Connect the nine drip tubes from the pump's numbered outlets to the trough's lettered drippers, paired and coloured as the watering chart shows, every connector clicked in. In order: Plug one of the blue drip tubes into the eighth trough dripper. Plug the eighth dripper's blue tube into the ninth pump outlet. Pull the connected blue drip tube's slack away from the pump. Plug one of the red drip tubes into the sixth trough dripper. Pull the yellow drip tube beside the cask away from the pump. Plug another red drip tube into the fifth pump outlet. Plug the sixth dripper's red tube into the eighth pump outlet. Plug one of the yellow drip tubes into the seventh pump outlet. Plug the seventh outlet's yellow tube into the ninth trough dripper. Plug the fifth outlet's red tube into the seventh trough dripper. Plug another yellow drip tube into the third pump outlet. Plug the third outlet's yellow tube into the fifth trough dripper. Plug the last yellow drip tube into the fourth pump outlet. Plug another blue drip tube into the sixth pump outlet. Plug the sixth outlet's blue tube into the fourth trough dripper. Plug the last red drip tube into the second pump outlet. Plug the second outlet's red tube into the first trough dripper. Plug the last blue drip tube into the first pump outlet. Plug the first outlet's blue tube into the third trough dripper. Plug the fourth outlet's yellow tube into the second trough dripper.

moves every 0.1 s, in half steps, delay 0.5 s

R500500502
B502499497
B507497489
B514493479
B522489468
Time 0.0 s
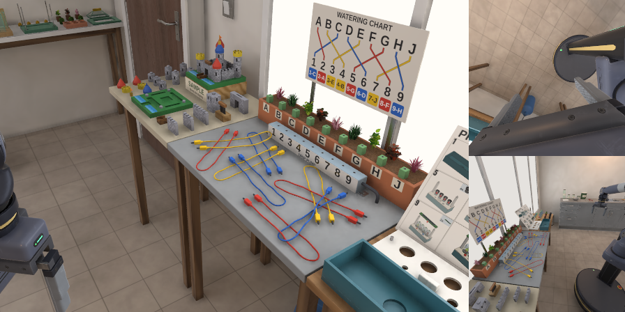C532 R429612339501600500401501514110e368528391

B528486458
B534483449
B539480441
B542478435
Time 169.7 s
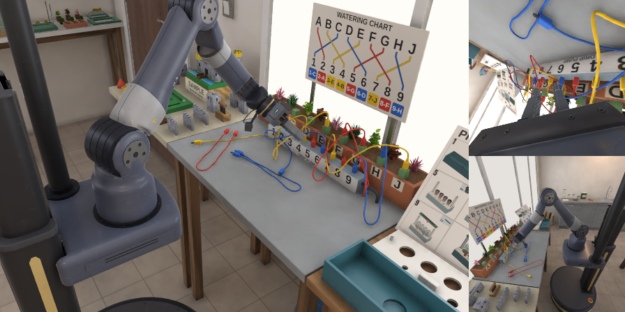C532 R552651520573559465496555584026e475552497

R480528482498490560500
R483530484504486559500
R487526487508484557500
R491522491513480556500
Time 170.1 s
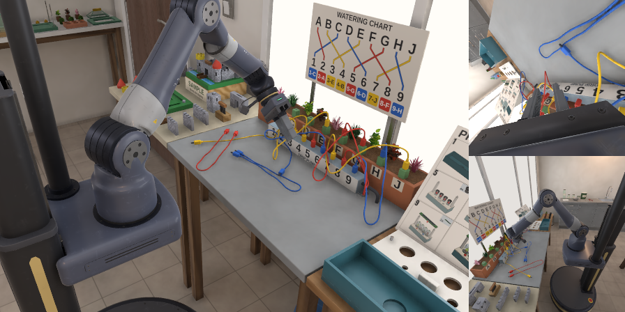C532 R544651517545572447475567570026e477554498

R495520493517478554500
R497516494517480546500
R496510496516484538500
R498506498513488527500
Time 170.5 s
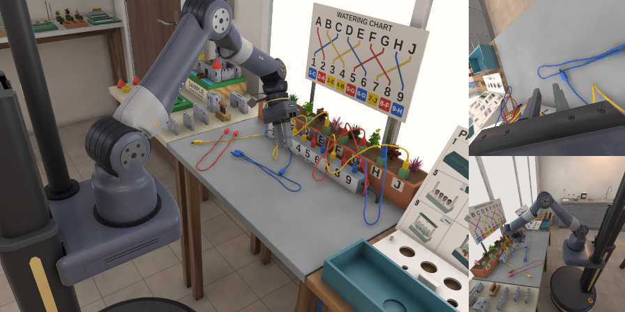C532 R539657514514584447442551564026e484558496

R498502498510492517500
R498500498505496507500
hold
hold
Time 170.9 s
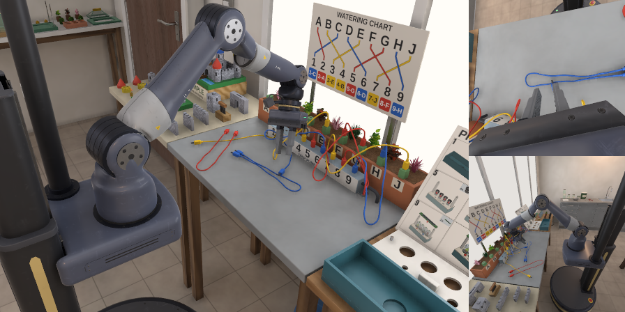C532 R538661513487589456419516557026e492563493

R500512500496504502500
R502526500491510505500
R504544502489514507500
R504556502489516507500
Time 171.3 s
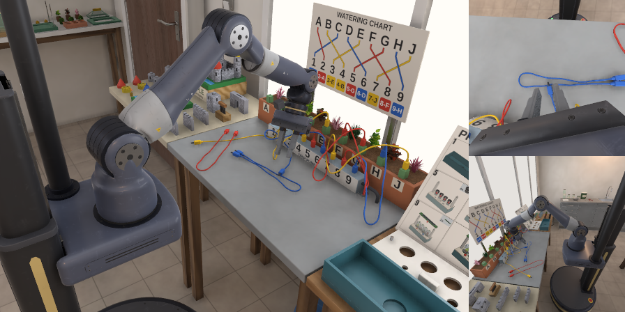C532 R538662513477589462414500551026e495565492

R500552502493512505500
R498538500498506502500
R498524498
R500514498500502500500
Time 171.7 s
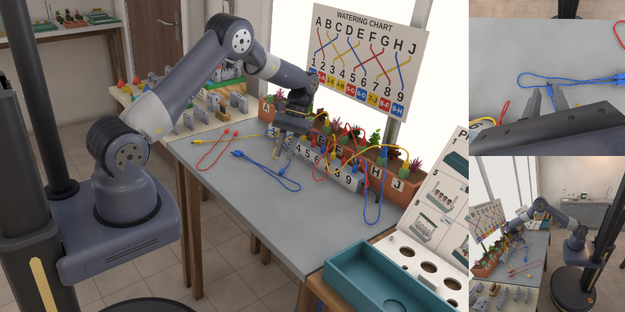C532 R538665513474588460416500554026e497569493

hold
R500502500500500500500
hold
R500502500500500500474
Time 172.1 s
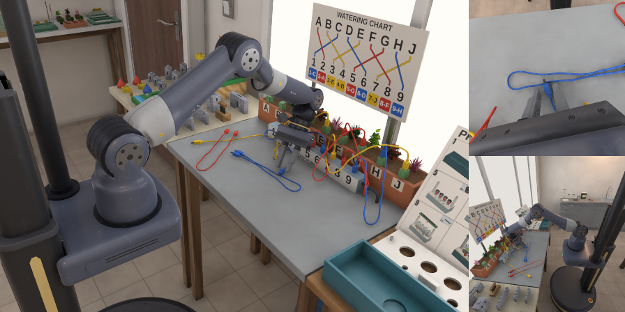C532 R539676514467584458421500561026e502580496

hold
hold
hold
hold
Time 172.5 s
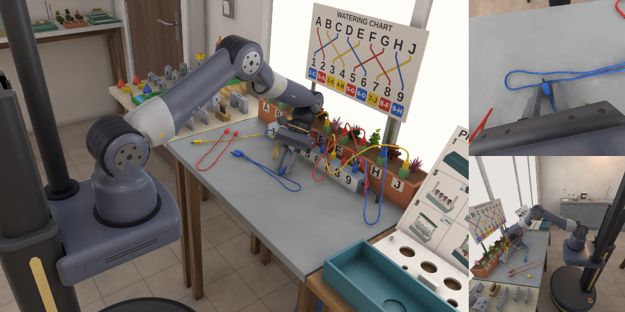C532 R539678514466584457422500562026e503582496

hold
hold
hold
R496490498505500494500
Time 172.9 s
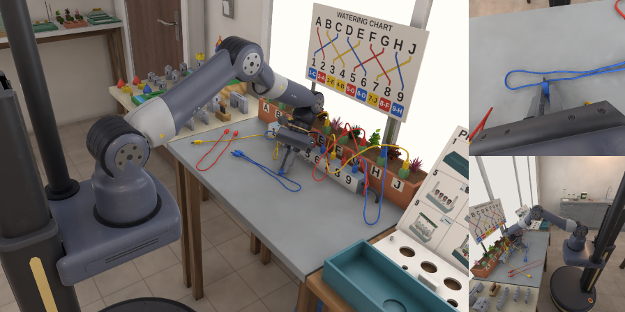C532 R539678514466584457422500562013e503582496

R494474499509502489500
R494448501516508480500
R495428506521512468500
R499414514526512464500
R502408524528512463500
R511412535526512464500
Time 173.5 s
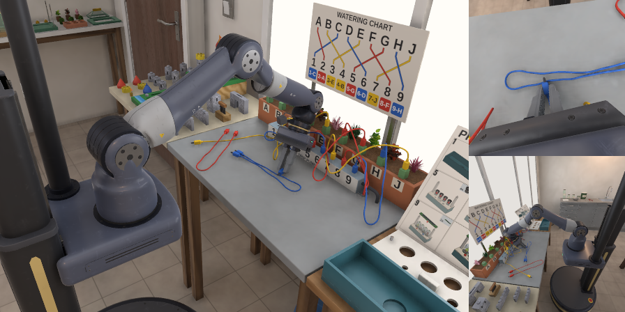C532 R539677514468585459422501562012e502580496

R517418546526512464500
R524426557526512464500
R530434563528512463500
R535444570528514463500
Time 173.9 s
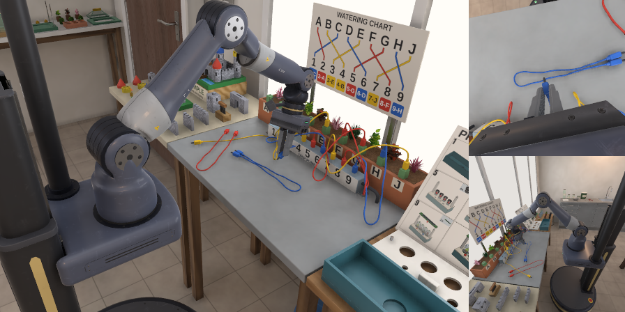C532 R538661516487596476428507569012e492559489

R539450572528514463500
R543458575526512462500
R547466573526512462500
R550482565526512462500
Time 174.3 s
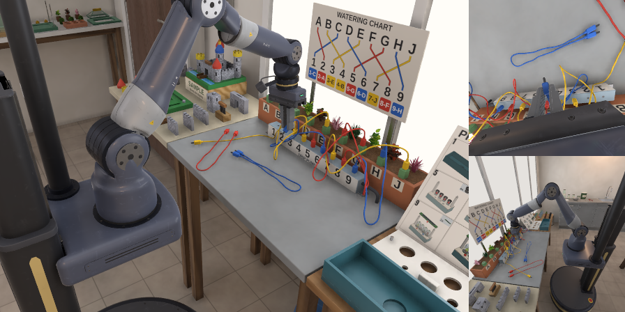C532 R542645526509599493437511577012e480546483

R551496557526512462500
R544512539526512464500
R534522520523510466500
R525524509521510470500
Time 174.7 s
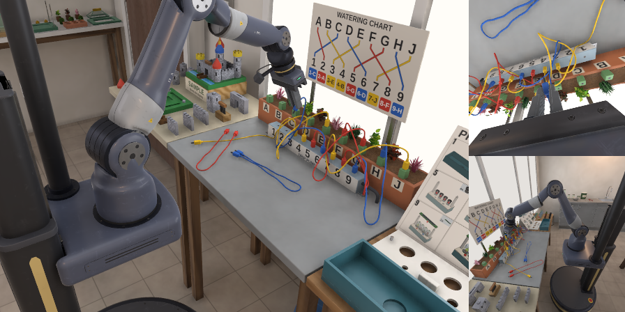C532 R551633544540591513449510586012e474543483

R518522502519508474500
R512518499514506479500
R506512499509504489500
R504506498
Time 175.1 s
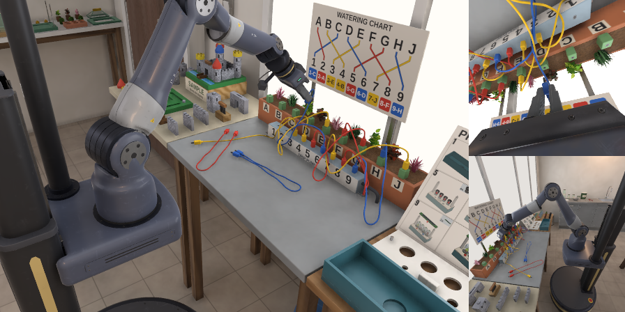C532 R561633555564573524460505591012e475546488

hold
hold
hold
hold
